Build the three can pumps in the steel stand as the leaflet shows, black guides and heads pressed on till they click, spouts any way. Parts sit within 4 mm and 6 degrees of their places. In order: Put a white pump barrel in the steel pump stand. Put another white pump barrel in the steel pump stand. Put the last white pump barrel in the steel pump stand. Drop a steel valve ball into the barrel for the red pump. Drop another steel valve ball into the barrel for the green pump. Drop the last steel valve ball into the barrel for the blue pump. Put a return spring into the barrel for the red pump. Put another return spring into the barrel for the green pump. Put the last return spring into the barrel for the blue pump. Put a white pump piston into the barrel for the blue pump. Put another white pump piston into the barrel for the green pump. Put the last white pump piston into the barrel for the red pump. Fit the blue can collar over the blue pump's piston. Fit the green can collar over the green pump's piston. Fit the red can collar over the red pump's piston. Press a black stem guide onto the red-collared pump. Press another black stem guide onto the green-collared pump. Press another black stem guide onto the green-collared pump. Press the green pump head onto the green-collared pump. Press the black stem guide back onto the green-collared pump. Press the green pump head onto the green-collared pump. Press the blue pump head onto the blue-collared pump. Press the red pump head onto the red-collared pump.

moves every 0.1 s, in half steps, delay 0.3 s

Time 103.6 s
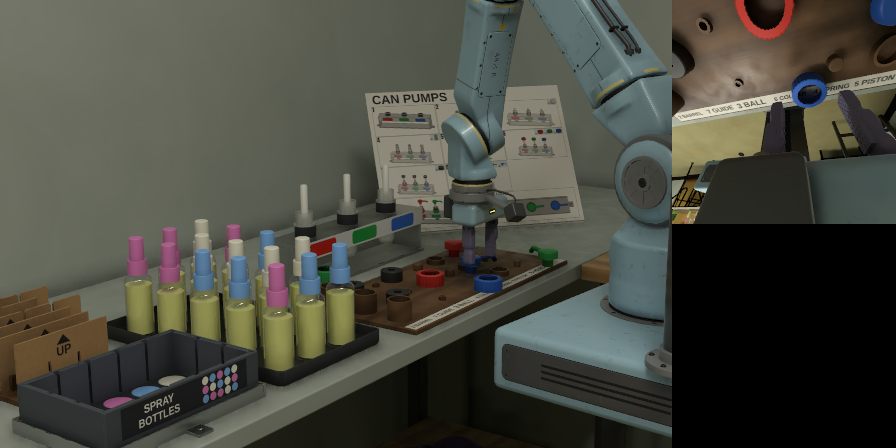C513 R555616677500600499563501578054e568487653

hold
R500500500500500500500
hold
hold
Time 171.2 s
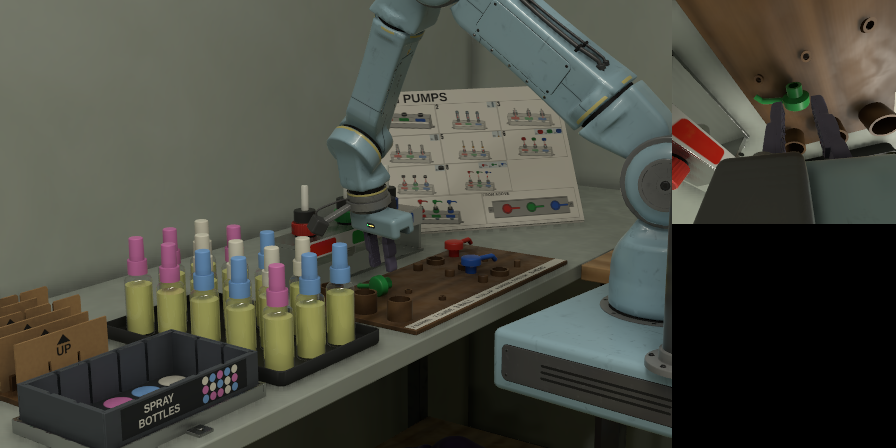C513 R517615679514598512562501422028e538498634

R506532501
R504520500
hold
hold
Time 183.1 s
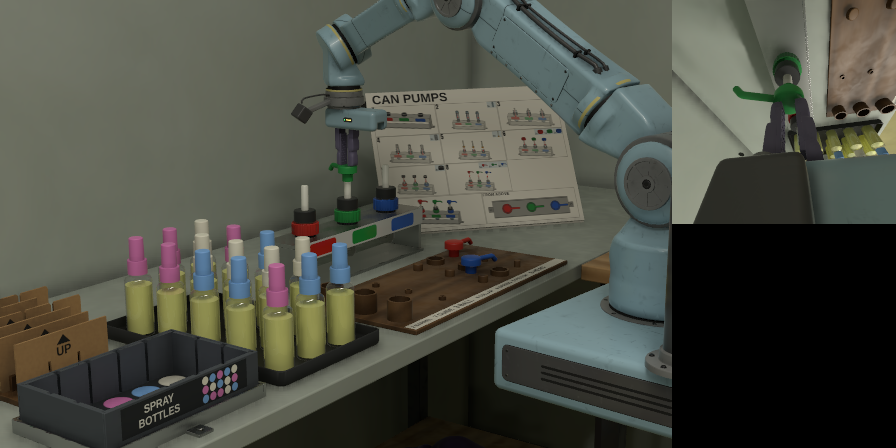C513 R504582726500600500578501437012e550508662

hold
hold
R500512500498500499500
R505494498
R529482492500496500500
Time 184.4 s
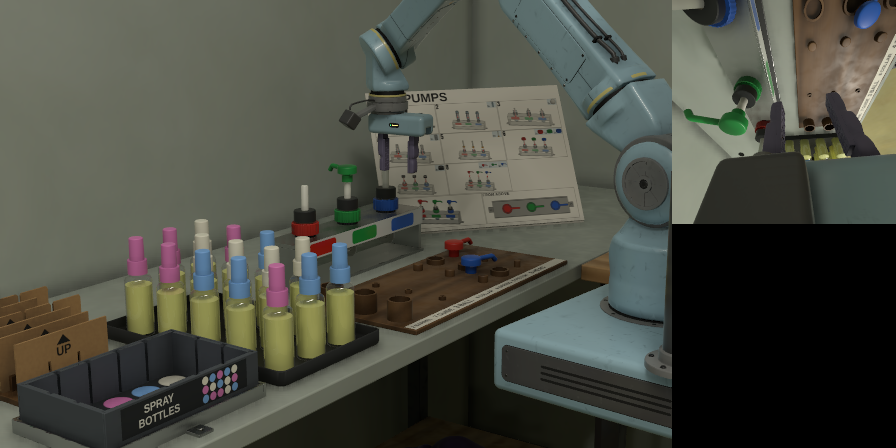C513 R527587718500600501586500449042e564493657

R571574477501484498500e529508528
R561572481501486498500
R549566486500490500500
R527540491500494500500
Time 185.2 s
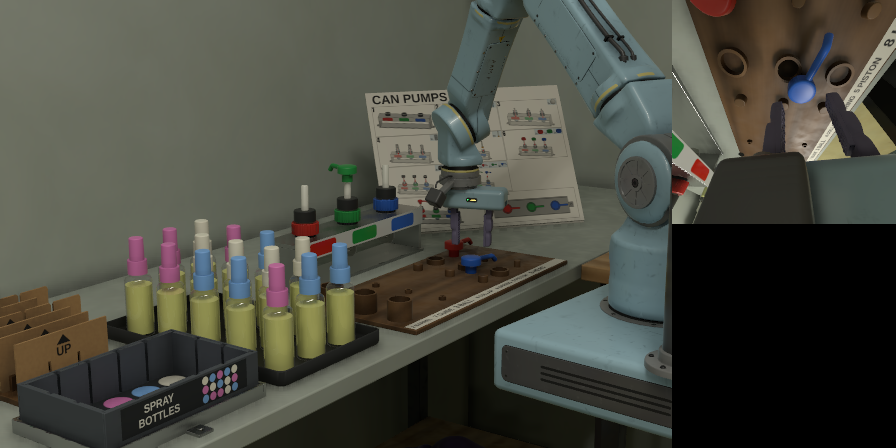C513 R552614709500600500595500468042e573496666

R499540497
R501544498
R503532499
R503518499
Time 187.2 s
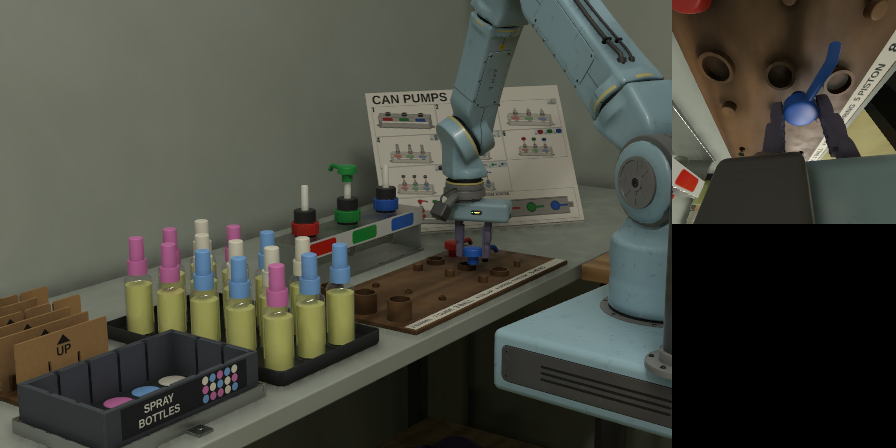C513 R553615709500600501596500471032e573497666

R444430559500450500500
R441434560500446500500
R441436562502444501500
R441438562502444501500
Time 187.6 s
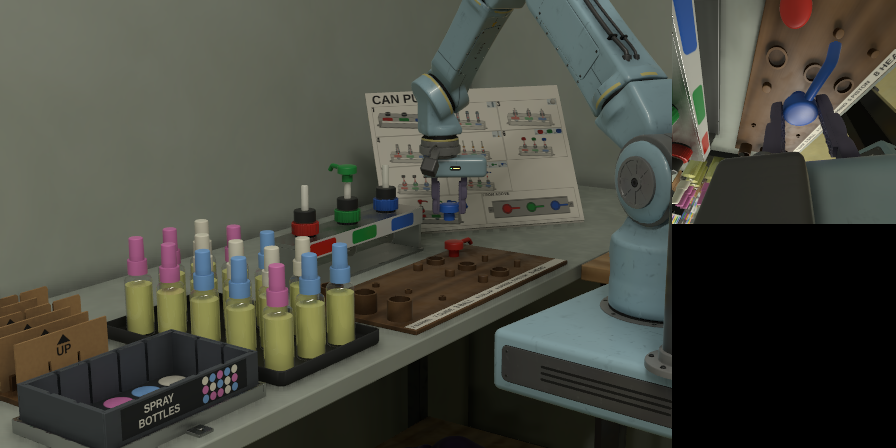C513 R542599721500600500600500504032e574496666

R441442560500448500500
R442448559500454500500
R448460552500460500500
R456472543500464500500
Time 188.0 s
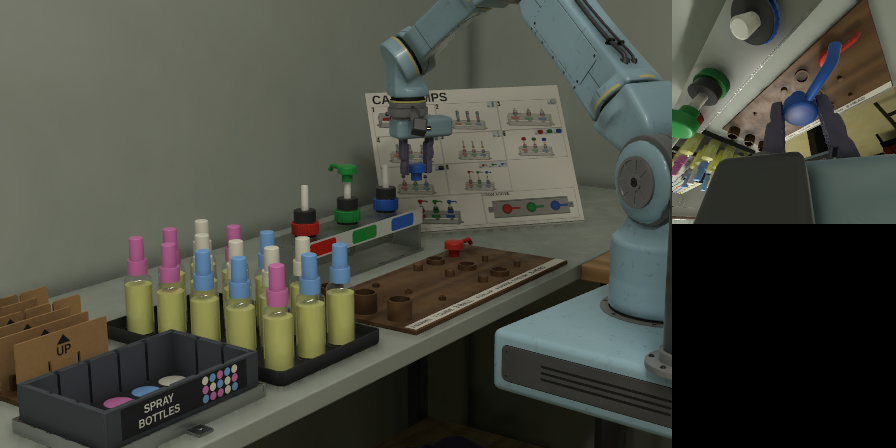C513 R529585735501600500590500544032e571503672

R473488527500478500500
hold
R500500500
hold
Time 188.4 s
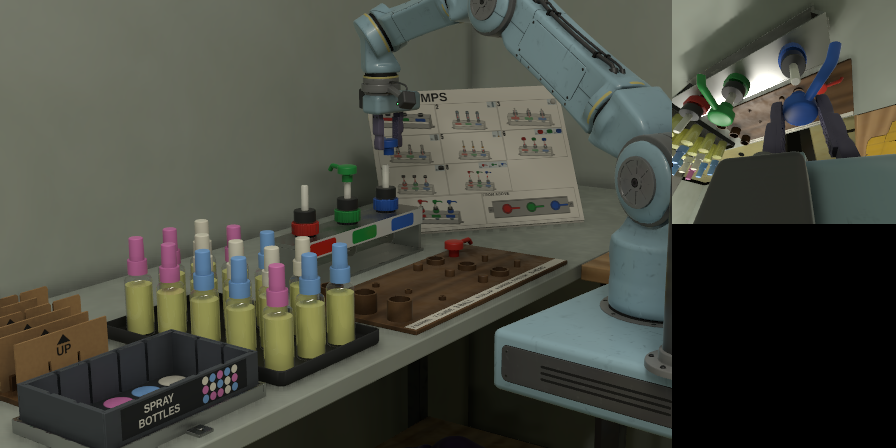C513 R520578745501600500576500565032e565515677

hold
R499512502501498503500
R499528502503498504500
R501532503
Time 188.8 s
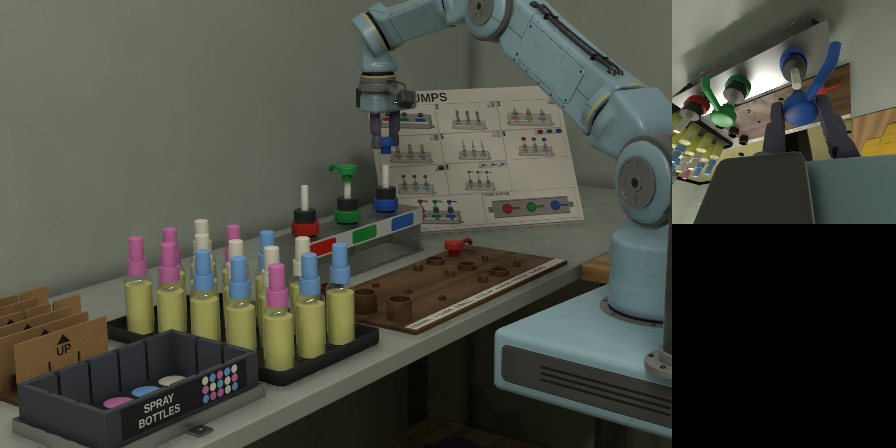C513 R520578745501600500576500565032e565515678

R500524500
R500520500
R500518500
R500518500
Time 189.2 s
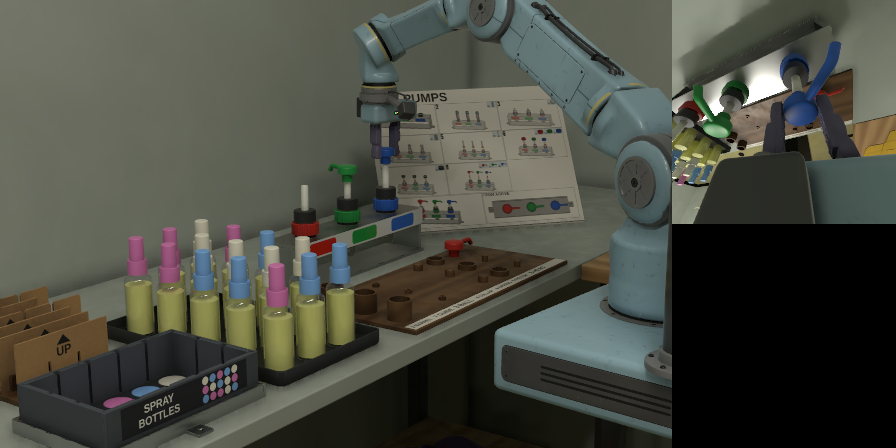C513 R520584745499600501575500566032e566516678

R501520498
R501526498
R501534498
R501534498
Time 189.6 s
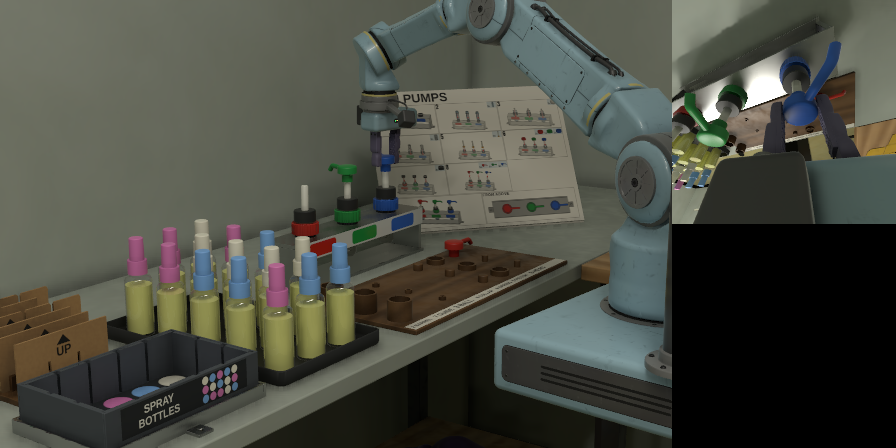C513 R520586745499600502575500566032e566516678

R500534500
hold
hold
R500514500
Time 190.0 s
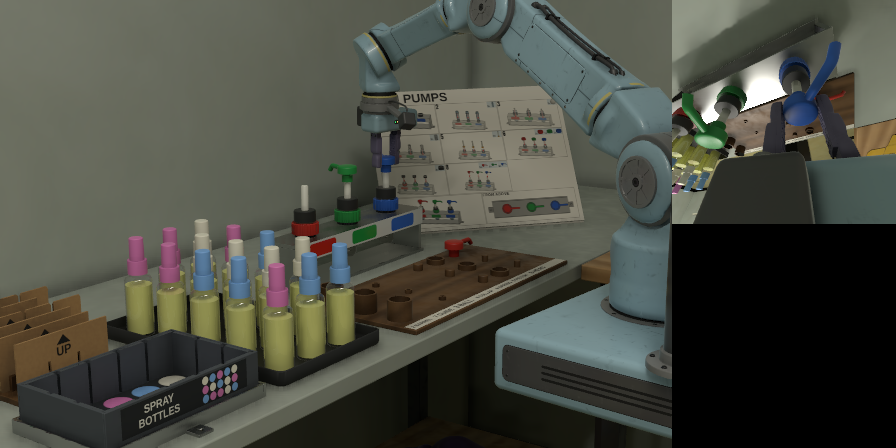C513 R520587745499600503575498566032e565516678

R498500499496500500510
R498496499497500501509
hold
hold
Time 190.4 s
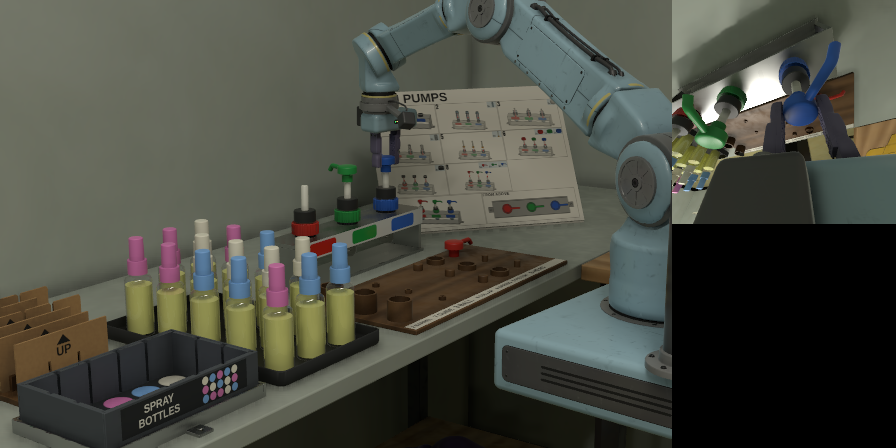C513 R520587745500600502575499566034e565516678

hold
hold
R506500483498514499500
R516502468498528499500
R538516463499538502500
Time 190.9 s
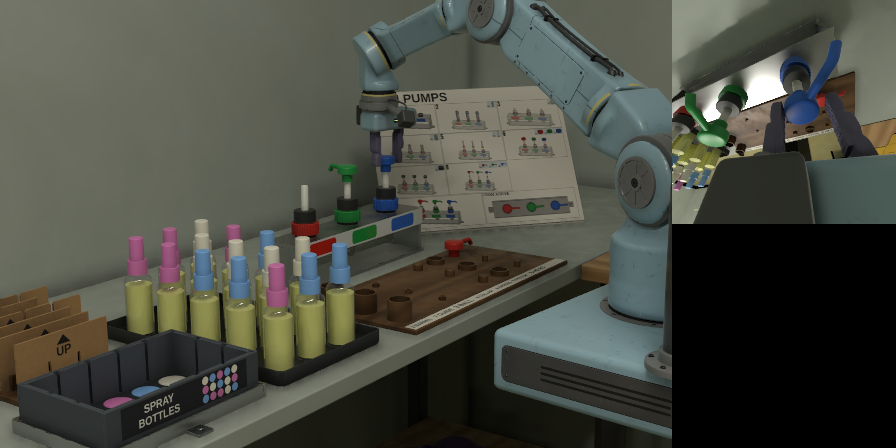C513 R520586745499600502575500566041e565516678

R558538468499546502500
R572556480498554499500e533474496
R575566488498556499500
R573576496498556499500
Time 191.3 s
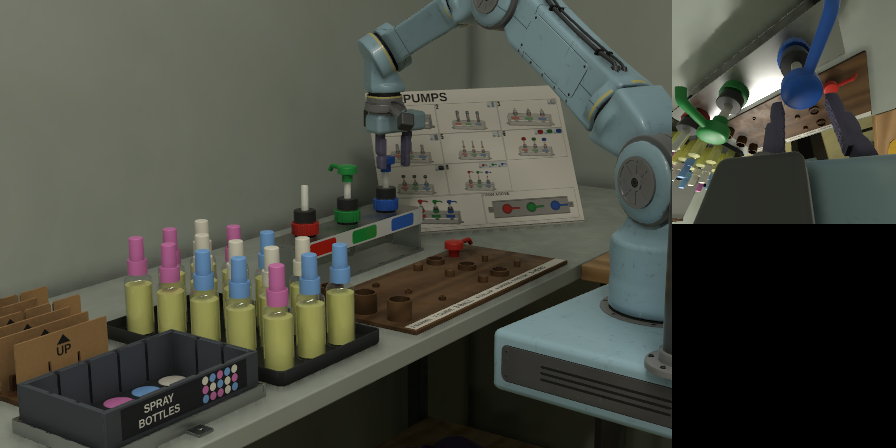C513 R526589738499600501588500547041e570507674

R564578500500552500500
R550572502500546500500
R536558504498536499500
R517532502500520500500
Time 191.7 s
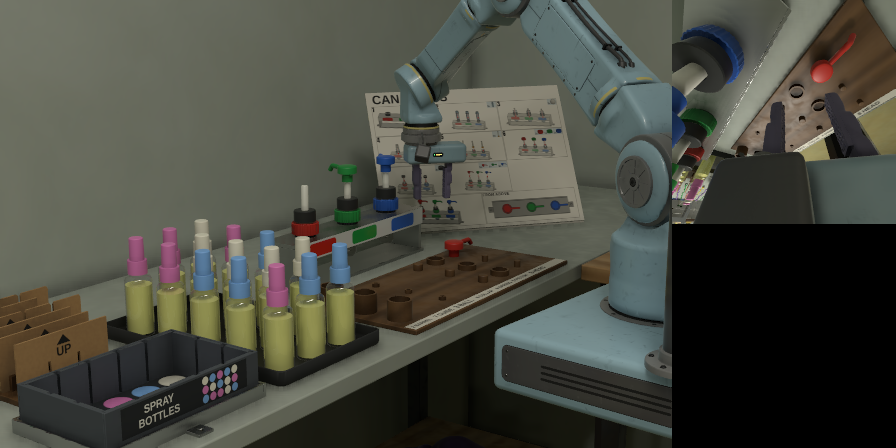C513 R541604736500600500600500507041e574507676

R504510500500506500500
hold
hold
R498520499
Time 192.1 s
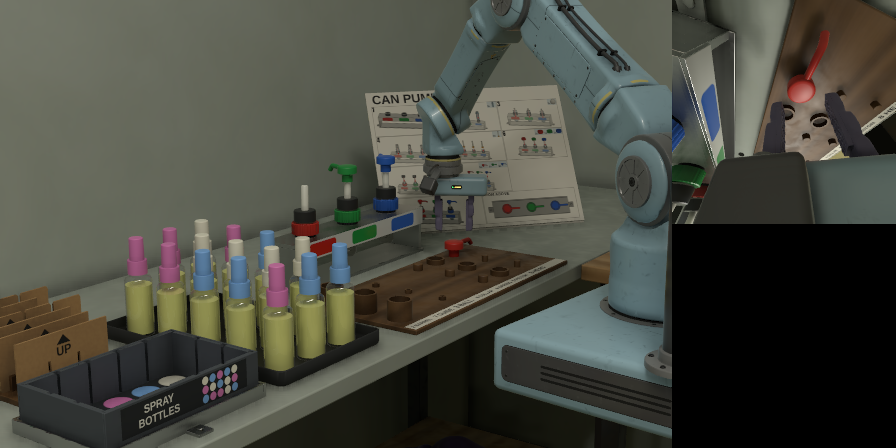C513 R548614736500600500599501484041e574510679

R499540497
R501544498
R503534499501500498486
R503518499
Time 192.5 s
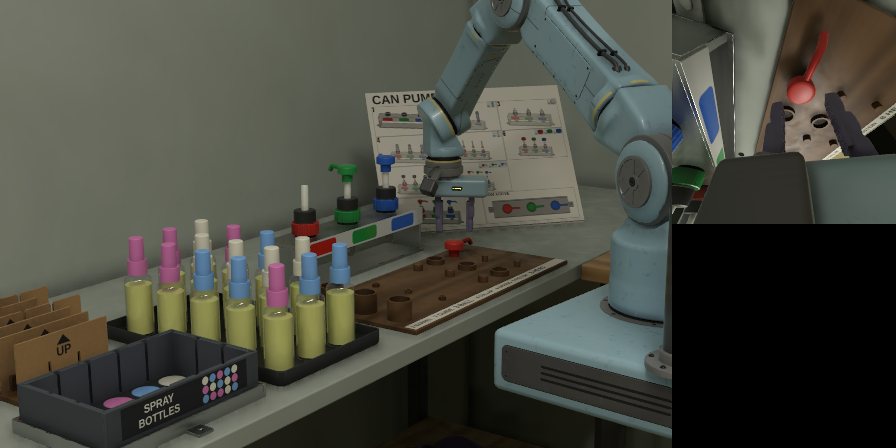C513 R548617736500600500599500485041e573513680

R501506498500500500500
hold
R500500500
hold
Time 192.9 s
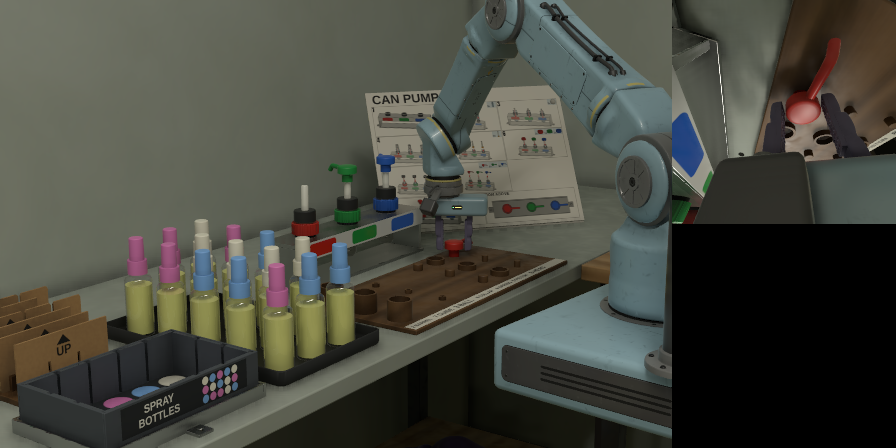C513 R548623735501600500599499485033e573516681

R500500500500500500492
hold
hold
R500476500
R495452497500500500490
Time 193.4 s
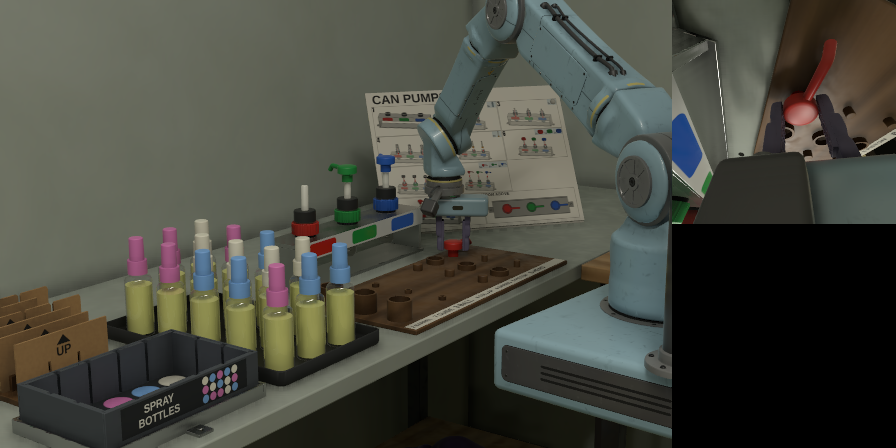C513 R548623735500600500599500485032e573515681

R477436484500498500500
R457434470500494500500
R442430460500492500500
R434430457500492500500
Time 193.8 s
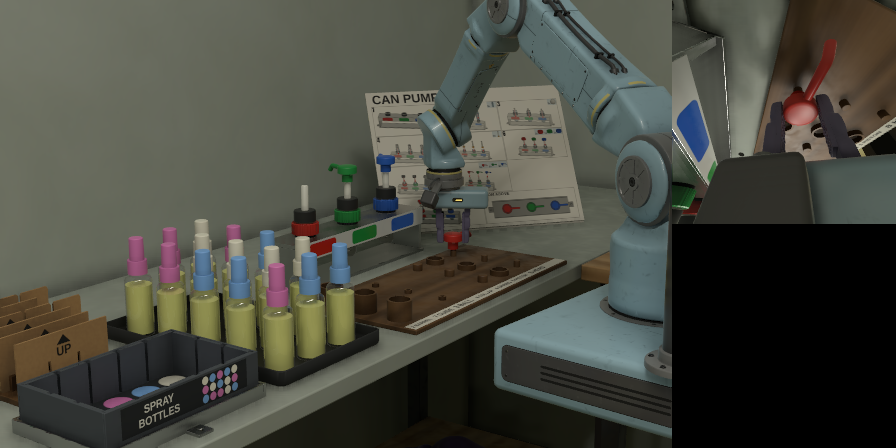C513 R547616735500600500599500485032e573510678

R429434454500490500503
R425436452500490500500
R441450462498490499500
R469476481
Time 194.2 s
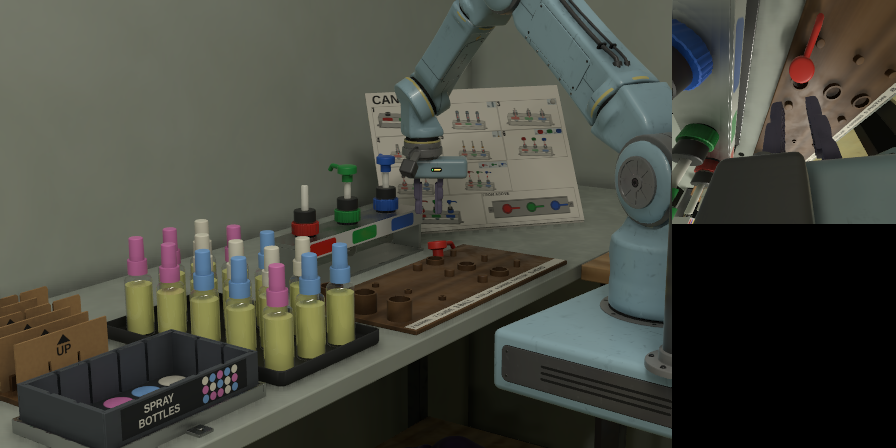C513 R534601726500600501600500490023e567501668

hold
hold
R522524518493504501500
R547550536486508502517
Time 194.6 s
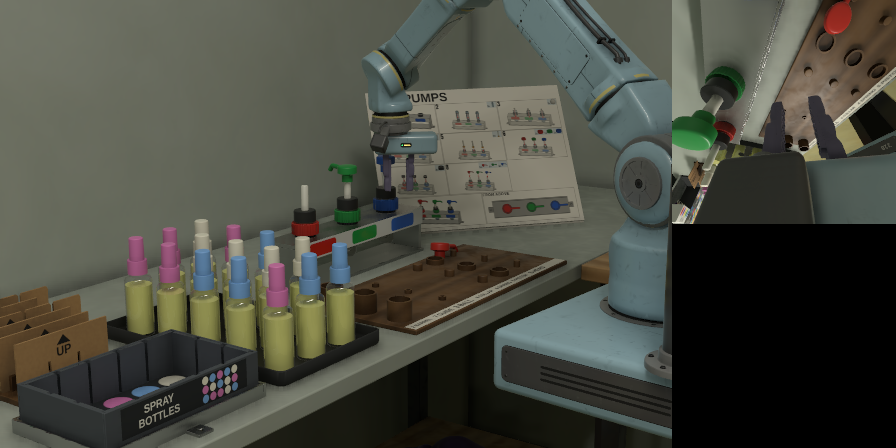C513 R524593720501600500600499496025e564499663

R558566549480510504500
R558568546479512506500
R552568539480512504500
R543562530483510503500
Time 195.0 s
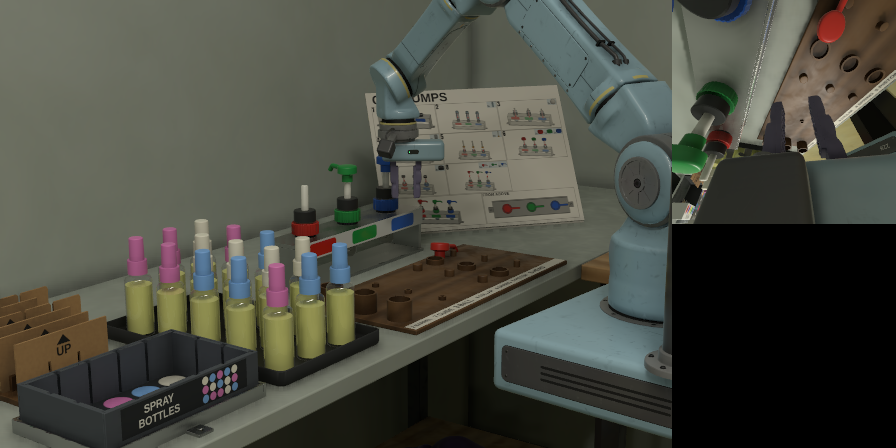C513 R531600725500600493600500492028e568506672

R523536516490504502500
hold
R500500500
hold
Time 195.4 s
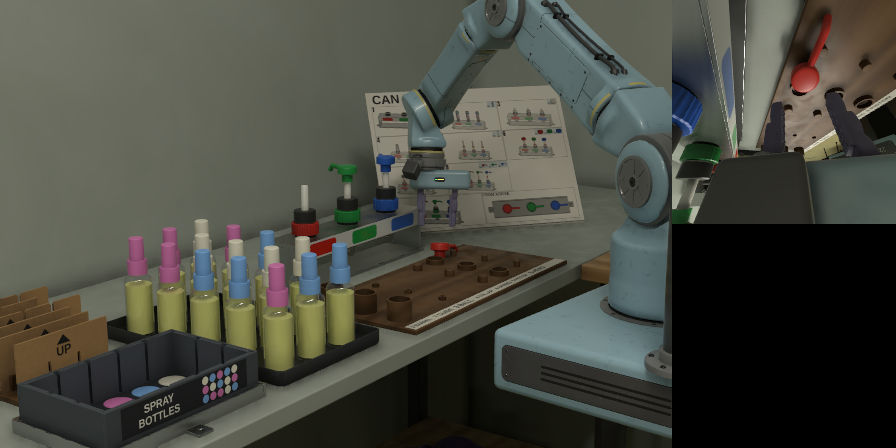C513 R541614733496598479599501484042e573518683

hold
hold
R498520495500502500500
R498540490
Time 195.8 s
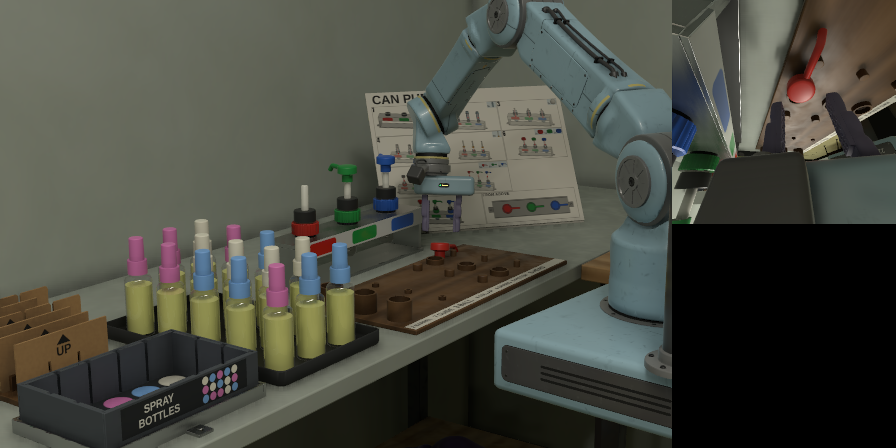C513 R542614733495598479599501485042e573518683

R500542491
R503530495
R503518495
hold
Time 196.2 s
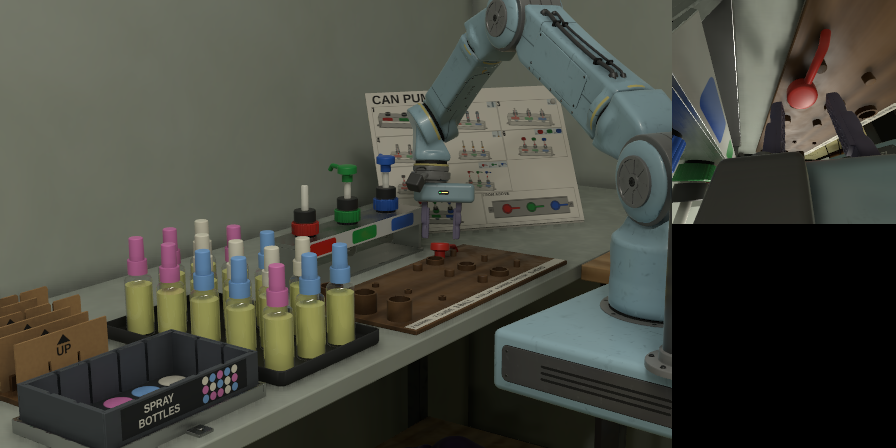C513 R541619732495598479599501484042e573520684

hold
R499498502500500500483
hold
R502500501
